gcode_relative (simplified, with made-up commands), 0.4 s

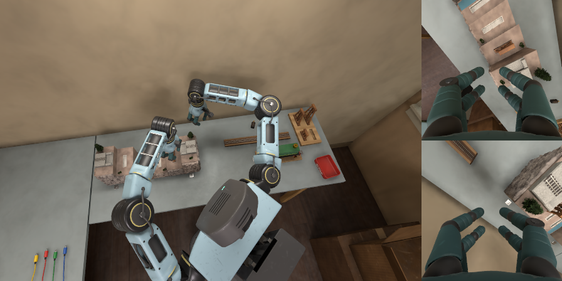R 493 -314 1072, 0 0 -100, -2 100 0, 25, tips 19 -20 131, 19 21 131, -19 20 131, -19 -20 131. L 446 -91 1111, 0 0 -100, 36 -93 0, 24, tips 19 20 131, 19 -20 131, -19 -20 131, -19 20 131. Base. Camera 67 93 1986, 29 -35 -89, -76 -65 0

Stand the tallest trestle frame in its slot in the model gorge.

T1 G91 G1 X0.0 Y2.4 Z0.4 A-0.3 B0.1 C0.0 S24.4
T2 G91 G1 X0.6 Y3.3 Z-0.5 A-0.3 B0.1 C0.0 S23.9
M100 (base) -6.0 -25.2 -4.1
